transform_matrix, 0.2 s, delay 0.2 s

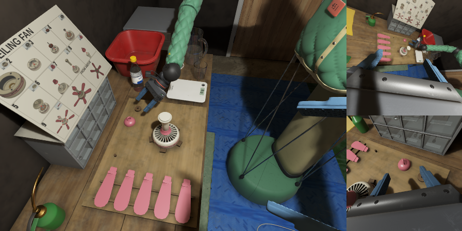R 848 -63 102, 72 34 -60, 43 -91 0, 80. L 602 505 598, 52 -61 -60, -49 -79 38, 110. Camera 745 593 792, -5 -63 -77, -100 9 -1
right matrix: 0.543 0.425 0.724 0.848 0.255 -0.905 0.341 -0.063 0.800 0.000 -0.600 0.102; gripper: 0.080
left matrix: 0.700 -0.490 0.520 0.602 -0.097 -0.786 -0.610 0.505 0.707 0.377 -0.598 0.598; gripper: 0.110

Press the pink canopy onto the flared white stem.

right matrix: 0.556 0.385 0.737 0.916 0.232 -0.923 0.307 -0.029 0.798 0.000 -0.603 0.080
left matrix: 0.699 -0.491 0.521 0.603 -0.098 -0.787 -0.610 0.504 0.709 0.375 -0.597 0.598
